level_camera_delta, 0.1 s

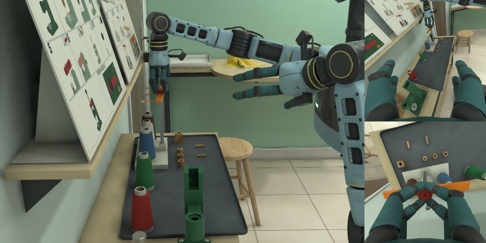R -81 374 1423, 0 100 -1, -15 -1 -99, 0, tips 19 -6 129, 19 7 129, -19 8 130, -19 -7 129. L 167 238 866, -50 42 75, 86 29 41, 112, tips 19 66 131, 19 -66 131, -19 -66 131, -19 66 131. Base. Camera 621, -1 33 94, 100 2 0

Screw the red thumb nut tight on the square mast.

R501500499500503500500t499507497i500490495m500488494r500511494 L500500500500500500500t500500500r500500500 B500500500
